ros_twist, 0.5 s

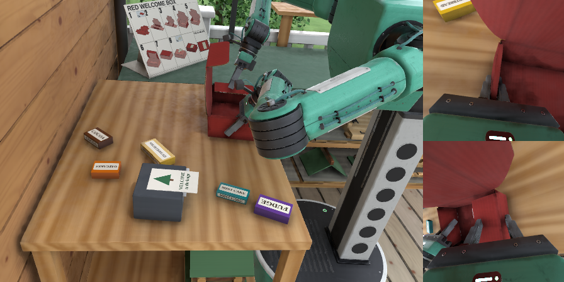R 453 -154 83, 36 36 -86, -4 -92 -40, 53. L 465 74 29, 58 -3 -81, -5 -100 0, 12. Base. Camera 571 1011 605, -5 -83 -55, -100 0 8

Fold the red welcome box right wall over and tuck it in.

right_twist: {linear: {x: 0.004, y: 0.010, z: -0.029}, angular: {x: -0.49, y: -0.06, z: -0.04}}
right_gripper: {position: 0.050}
left_twist: {linear: {x: 0.000, y: 0.000, z: 0.000}, angular: {x: 0.00, y: 0.00, z: 0.00}}
left_gripper: {position: 0.011}
cmd_vel: {linear: {x: 0.000, y: 0.000}, angular: {z: 0.000}}
